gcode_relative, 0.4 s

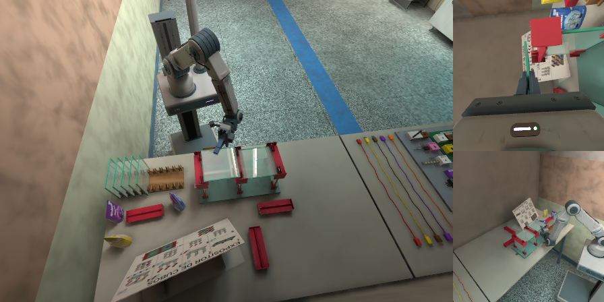R 601 36 1059, 75 -66 0, 0 0 -100, 4. Base. Camera 1059 -78 1825, -50 17 -85, 35 94 -1

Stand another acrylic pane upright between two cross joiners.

G91 G1 X-2.2 Y0.4 Z-3.2 A0.0 B0.1 C-0.5 S0.0
